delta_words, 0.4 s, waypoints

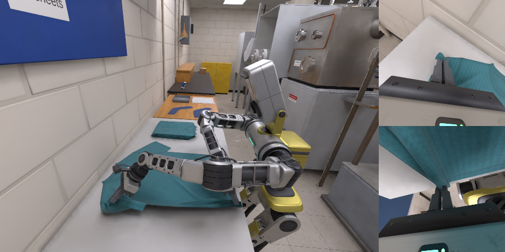R 230 606 562, 43 88 -21, 26 10 96, 5. L -280 552 506, -64 73 -23, -34 0 94, 3. Base. Camera 1501, 2 41 91, 100 -4 0

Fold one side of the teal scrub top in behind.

R right 1 up 13 away 16 tipnear 3 ccw 5 tipleft 1 open 2 L right 4 up 37 away 49 cw 9 close 3 B500500500
